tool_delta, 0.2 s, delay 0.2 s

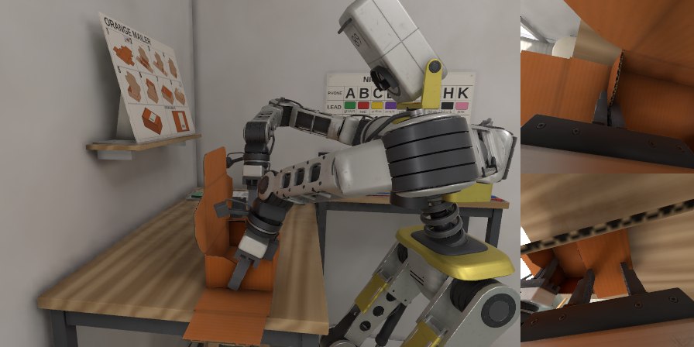R -14 251 788, -3 97 -25, 14 25 96, 47. L -47 328 594, -40 92 5, 13 0 99, 3. Base. Camera 349, 0 18 98, 100 -1 0

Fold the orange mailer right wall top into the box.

R500510516493500500527 L500500501500499500497 B500500500
